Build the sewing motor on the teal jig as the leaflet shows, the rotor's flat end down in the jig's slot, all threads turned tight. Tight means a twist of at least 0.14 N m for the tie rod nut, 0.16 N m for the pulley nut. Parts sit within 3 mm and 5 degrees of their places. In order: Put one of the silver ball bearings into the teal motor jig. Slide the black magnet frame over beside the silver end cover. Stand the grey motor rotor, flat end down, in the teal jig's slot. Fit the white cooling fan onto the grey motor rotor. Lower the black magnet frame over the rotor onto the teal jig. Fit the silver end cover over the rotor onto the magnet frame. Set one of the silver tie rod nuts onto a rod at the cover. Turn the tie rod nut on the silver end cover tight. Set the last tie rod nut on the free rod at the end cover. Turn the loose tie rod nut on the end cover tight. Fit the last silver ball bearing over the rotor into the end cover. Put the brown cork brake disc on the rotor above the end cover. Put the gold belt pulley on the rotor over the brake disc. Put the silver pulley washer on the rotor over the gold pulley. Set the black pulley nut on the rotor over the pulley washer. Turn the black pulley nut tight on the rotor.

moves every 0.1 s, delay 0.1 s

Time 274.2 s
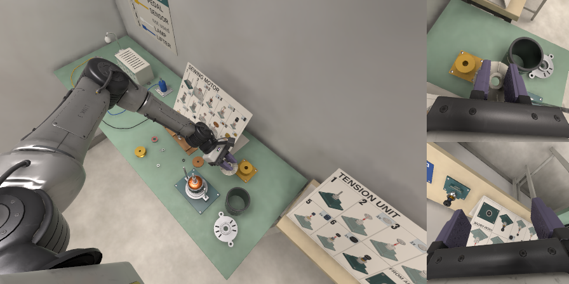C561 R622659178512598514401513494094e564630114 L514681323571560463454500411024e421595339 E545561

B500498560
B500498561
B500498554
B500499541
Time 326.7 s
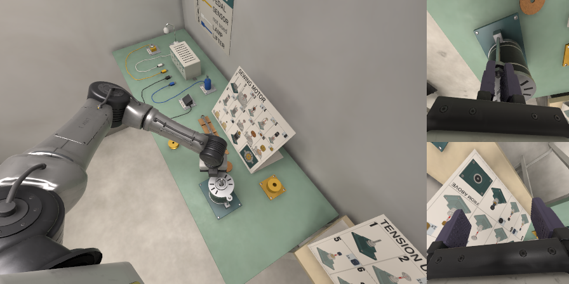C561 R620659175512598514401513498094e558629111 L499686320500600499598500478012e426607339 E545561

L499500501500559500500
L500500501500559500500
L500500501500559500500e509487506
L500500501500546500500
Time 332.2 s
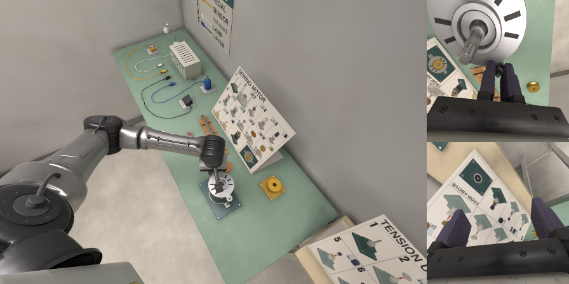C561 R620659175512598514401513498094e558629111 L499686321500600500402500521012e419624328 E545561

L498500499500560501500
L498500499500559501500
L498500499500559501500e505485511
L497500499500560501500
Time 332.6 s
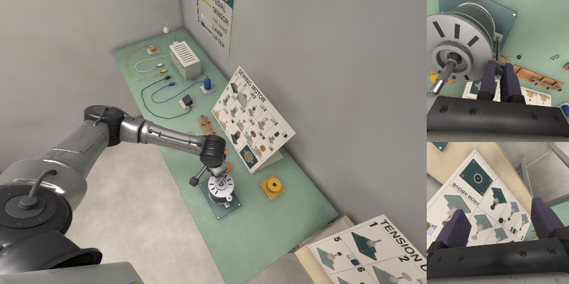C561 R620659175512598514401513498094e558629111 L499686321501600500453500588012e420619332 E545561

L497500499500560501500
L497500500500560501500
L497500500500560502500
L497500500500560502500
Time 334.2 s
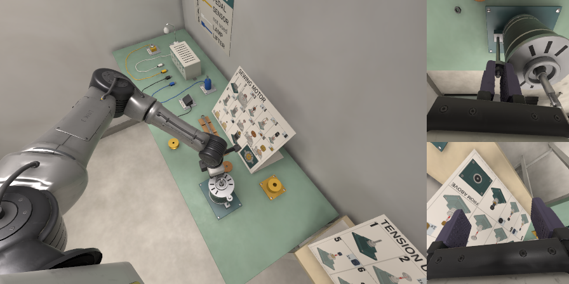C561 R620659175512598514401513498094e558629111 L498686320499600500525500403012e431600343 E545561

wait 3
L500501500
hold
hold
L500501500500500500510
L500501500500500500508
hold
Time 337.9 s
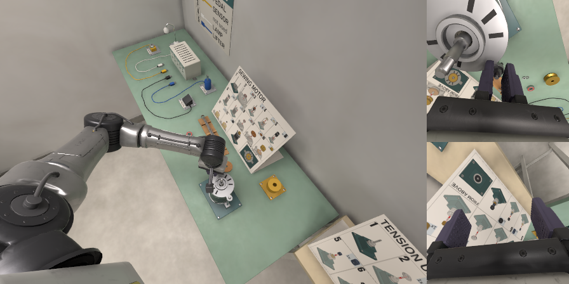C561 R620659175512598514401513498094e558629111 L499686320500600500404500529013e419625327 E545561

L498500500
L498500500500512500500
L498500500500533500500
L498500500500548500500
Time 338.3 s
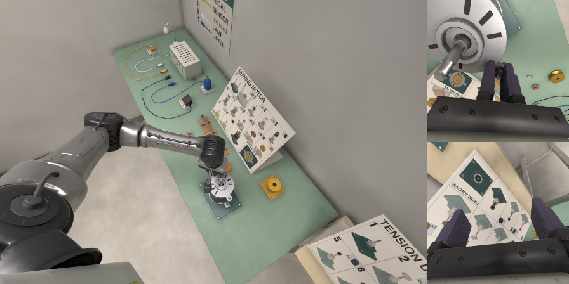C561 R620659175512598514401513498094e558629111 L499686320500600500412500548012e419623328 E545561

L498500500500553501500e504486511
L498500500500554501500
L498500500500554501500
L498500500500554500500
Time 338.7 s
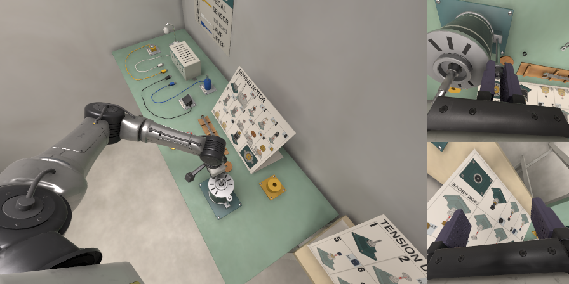C561 R620659175512598514401513498094e558629111 L499686320500600500472500596012e421618332 E545561

L498500500500555500500
L499500500500555501500
L499500500500554501500e507487509
L499500500500554501500
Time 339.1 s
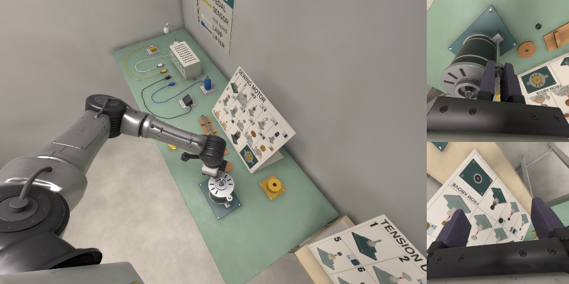C561 R620659175512598514401513498094e558629111 L499686320500600500549500587012e423614336 E545561

L499500500500553500500
L499500499500553500500
L499500499500553501500
L499500499500554501500
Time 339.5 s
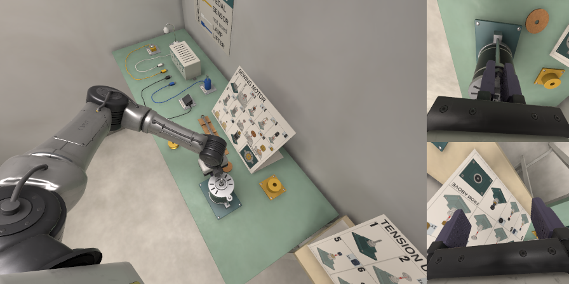C561 R620659175512598514401513498094e558629111 L499686321500600500597500526012e425609338 E545561

L498500499500553501500
L498500499499553500500e506487506
L498500499499553501500
L498500499500553501500
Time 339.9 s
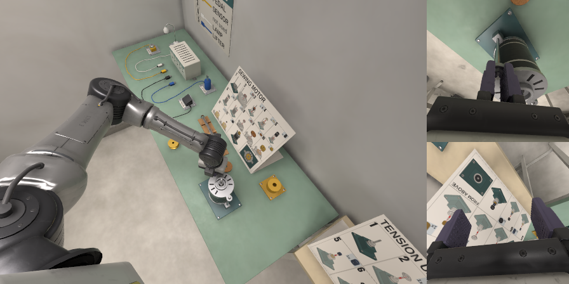C561 R620659175512598514401513498094e558629111 L499686321500600500586500449012e428605340 E545561

L498500499500553501500
L498500499500542501500
L498500499500521501500
hold
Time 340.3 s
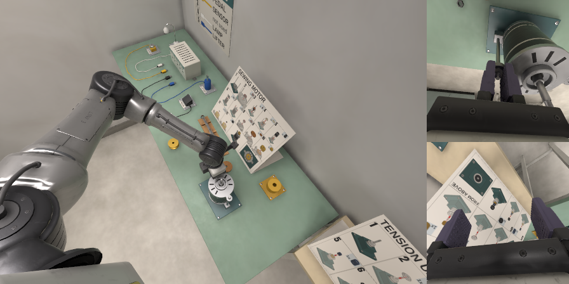C561 R620659175512598514401513498094e558629111 L499687321500600500545500411012e430602342 E545561

hold
L498500499499500500512
hold
L498500499500499501500
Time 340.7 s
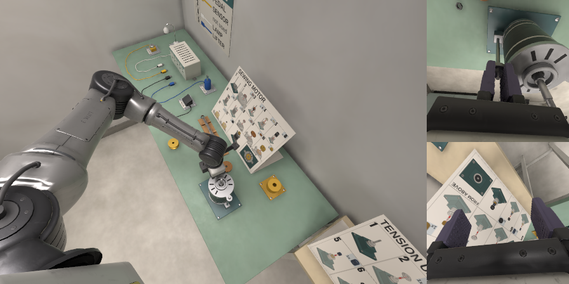C561 R620659175512598514401513498094e558629111 L499687320500600500544500410015e429602342 E545561

hold
L501499500
L501493501
L500486500
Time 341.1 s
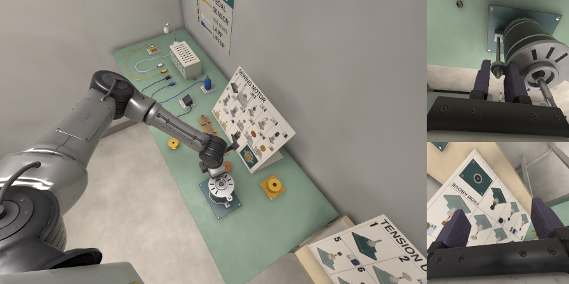C561 R620659175512598514401513498094e558629111 L498685320499600500544500410024e430601342 E545561

L500481500
L500480500
L500486500
hold
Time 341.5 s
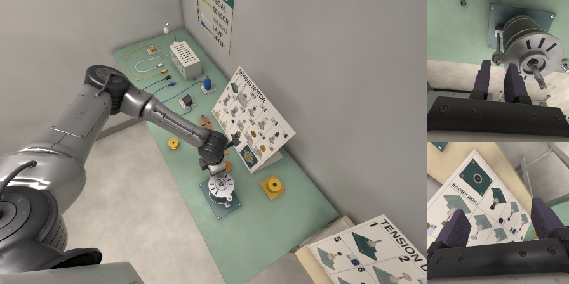C561 R620659175512598514401513498094e558629111 L498678320499600500545500410024e428598343 E545561

hold
hold
L496502511500488500503
L490505522500475500500
L484512532500464500500
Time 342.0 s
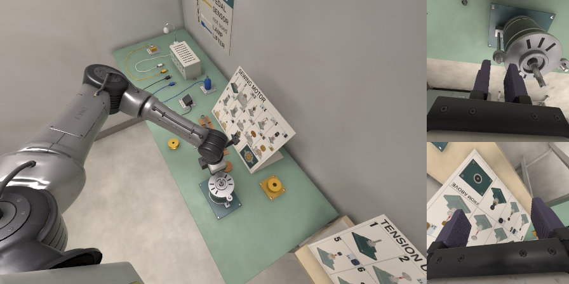C561 R620659174512598514401513498094e558629111 L497678323499600500555500417024e425598343 E545561

L482521537500457499500
L483529538500456499500e488506496
L483534537500458500500e494510495
L484537536500460500500e498515494
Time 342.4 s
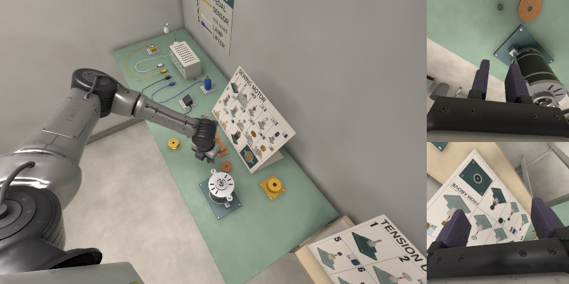C561 R620659175512598514401513498094e558629111 L490689339500600499593500464027e419601341 E545561

L484538534500461500500
L484538534501461500500
L484538534501460500500
L485538534501461500500
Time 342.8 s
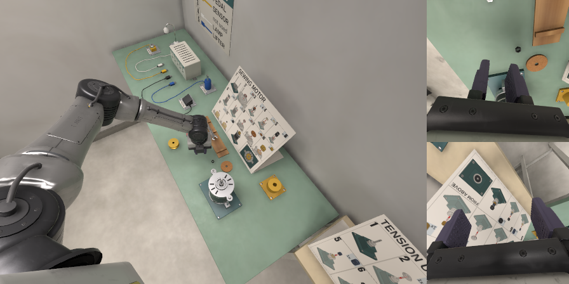C561 R620659175512598514401513498094e558629111 L483705354500600499597500523027e421609337 E545561

L485537533500462500500
L487531527500468500500
L490523520501476500500
L495512511501487500500
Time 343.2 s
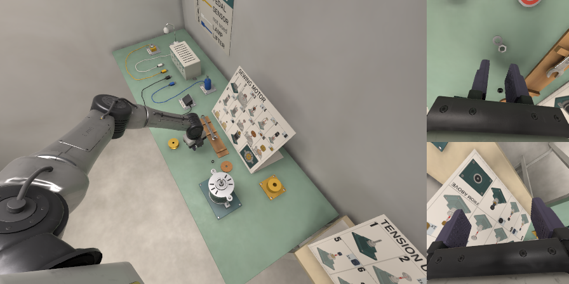C561 R620659175512598514401513498094e558629111 L476719367500600499573500568027e427618333 E545561

hold
hold
L500500500
L500501500
L501507500
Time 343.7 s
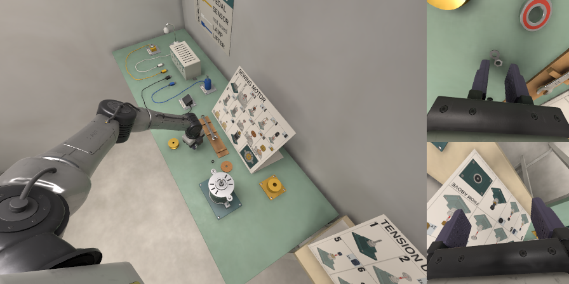C561 R620659175512598514401513498094e558629111 L476721369500600500568500574027e428619333 E545561

L501512500500501501500
L501513499
L500510500
L499507501
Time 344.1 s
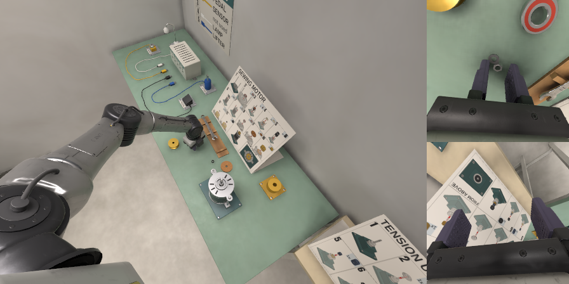C561 R620659175512598514401513498094e558629111 L476726369499600500568500573027e432623331 E545561

L500505501
L501503500
hold
hold
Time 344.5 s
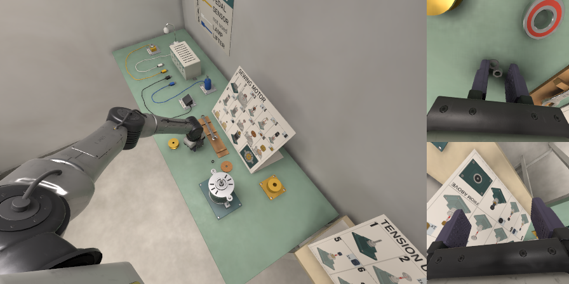C561 R620659175512598514401513498094e558629111 L476728369499600500568500573027e433624330 E545561

L500500500500500500473
hold
hold
hold
hold
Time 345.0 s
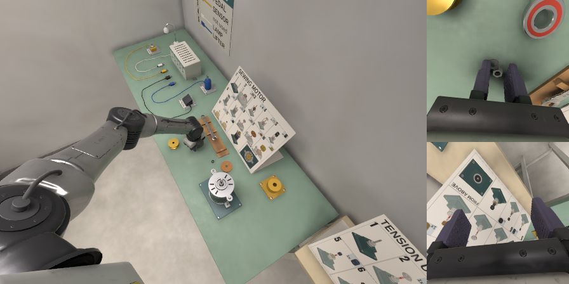C561 R620659175512598514401513498094e558629111 L476728369499600500568500573015e433624330 E545561

hold
hold
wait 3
L507490498500495500500
L515479495500488500500e496485510
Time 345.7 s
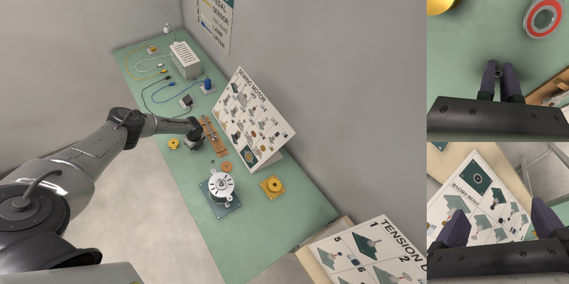C561 R620659175512598514401513498094e558629111 L476727369499600500568500574012e432623331 E545561

L527473493500480500500
L535473489500472500500
L541475484500466500500
L541476482500464500500
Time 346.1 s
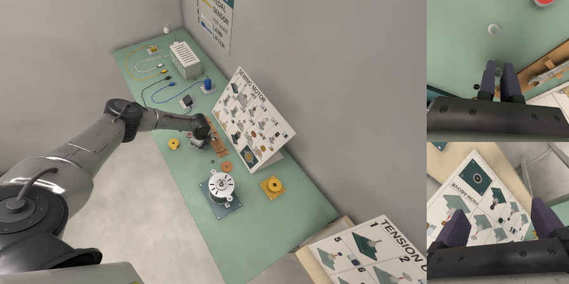C561 R620659175512598514401513498094e558629111 L488716365500600500539500592012e434618334 E545561

L540476480500462500500
L537476478500460500500e513495503
L535475474500458499500
L532474472500457499500
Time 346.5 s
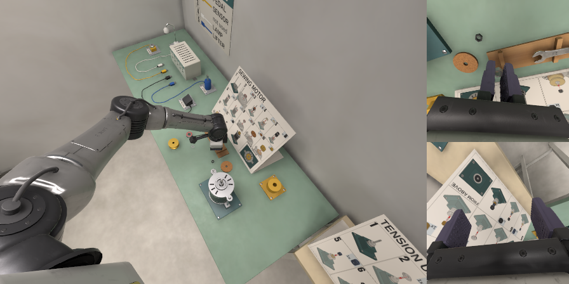C561 R620659175512598514401513498094e558629111 L505706356500600500483500598012e439616335 E545561

L527474469500456500500
L524473466500455500500
L520473463500455500500
L515474461500455500500e503502498
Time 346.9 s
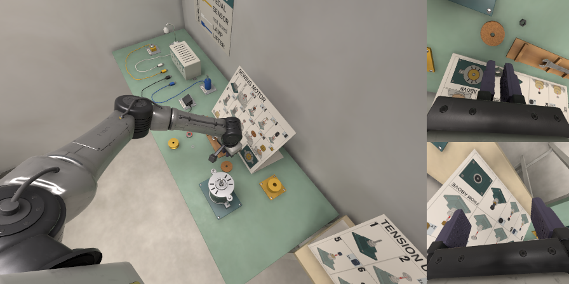C561 R620659175512598514401513498094e558629111 L517693342500600501426500567012e442617335 E545561

L510474459500456500500e501503498
L506474458500456500500e499506496
L501476457500457500500e497509494
L497478456500458500500e496511493
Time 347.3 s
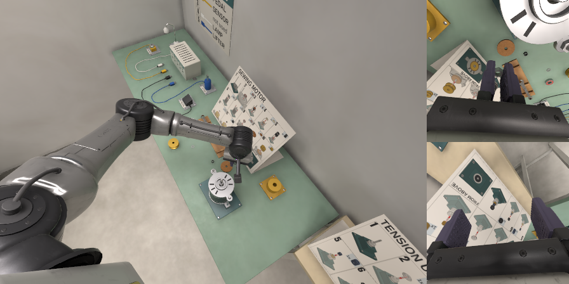C561 R620659175512598514401513498094e558629111 L521682324500600501400499509012e441619333 E545561

L493483454499459500500e496515491
L490489454500460500500e495518488
L489497459500465500500
L490504467500472500500
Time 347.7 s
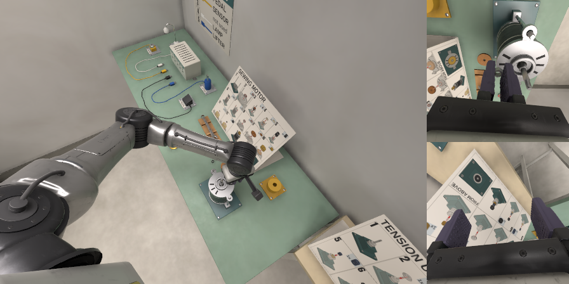C561 R620659175512598514401513498094e558629111 L518675305500600500413500451012e440626328 E545561

L492507476500480500500
L494507483500487500500
L496505490500492500500
L498502495500496500500
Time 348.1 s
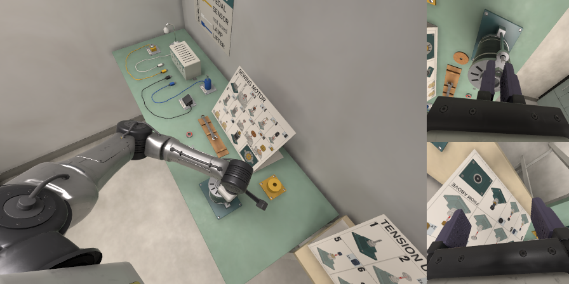C561 R620659175512598514401513498094e558629111 L515678295499600500429500430012e438632324 E545561

hold
hold
hold
L499507500
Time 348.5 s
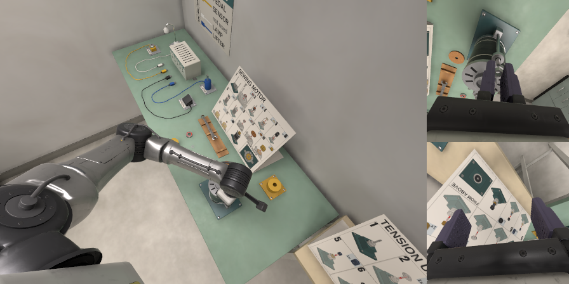C561 R620659175512598514401513498094e558629111 L514679294500600500430500428012e438632323 E545561

L498512501499500499500
L498511500
L499506501
L501504500
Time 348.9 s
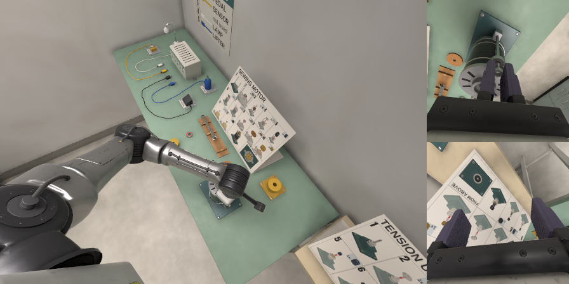C561 R620659175512598514401513498094e558629111 L514683295500600499430500428012e437633322 E545561

L501505500
L500506500
L499507500
hold
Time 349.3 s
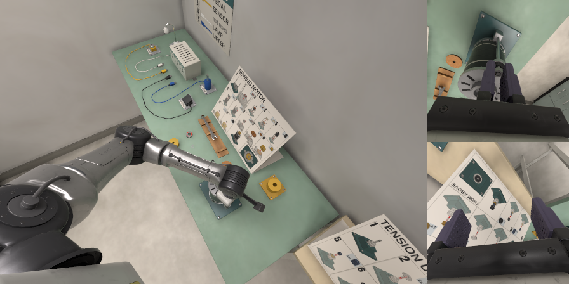C561 R620659175512598514401513498094e558629111 L514685295500600499430500428012e437634322 E545561

L500502500
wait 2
L500501500500524500500e505490509
L500501500501549500500
L500500500500559500500
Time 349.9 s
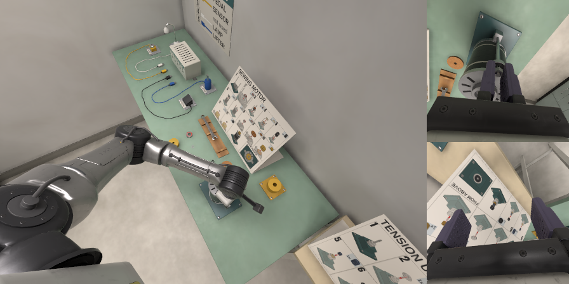C561 R620659175512598514401513498094e558629111 L514685295500600500415500447012e438630325 E545561

L500500500500559500500e510481515
L500500500500558500500
L500500499500559500500
L500500499500559500500e511481512
